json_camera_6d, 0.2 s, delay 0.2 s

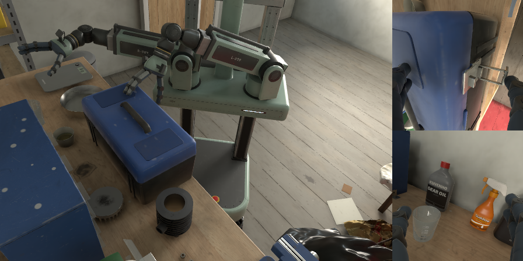R -601 -262 1142, -55 60 -58, -78 -61 11, 126, tips 0 -75 146, 12 74 147, -12 74 147. L -189 -128 1103, -42 89 17, 62 15 77, 126, tips 0 75 145, 12 -72 148, -12 -74 146. Camera 1708, 6 -72 -69
{"right": {"position": [-0.601, -0.262, 1.142], "rotation": [0.289, -0.510, -0.810, -0.781, -0.615, 0.108], "gripper": 0.126, "thumb": [0.000, -0.075, 0.146], "index": [0.012, 0.074, 0.147], "middle": [-0.012, 0.074, 0.147]}, "left": {"position": [-0.189, -0.128, 1.103], "rotation": [-0.661, -0.428, 0.616, 0.623, 0.146, 0.769], "gripper": 0.126, "thumb": [0.000, 0.075, 0.145], "index": [0.012, -0.072, 0.148], "middle": [-0.012, -0.074, 0.146]}}

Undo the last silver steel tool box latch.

{"right": {"position": [-0.601, -0.262, 1.142], "rotation": [0.290, -0.510, -0.810, -0.781, -0.615, 0.108], "gripper": 0.126, "thumb": [0.000, -0.075, 0.146], "index": [0.012, 0.074, 0.147], "middle": [-0.012, 0.074, 0.147]}, "left": {"position": [-0.175, -0.135, 1.093], "rotation": [-0.555, -0.548, 0.626, 0.685, 0.126, 0.718], "gripper": 0.107, "thumb": [0.000, 0.058, 0.145], "index": [0.012, -0.073, 0.147], "middle": [-0.012, -0.054, 0.147]}}
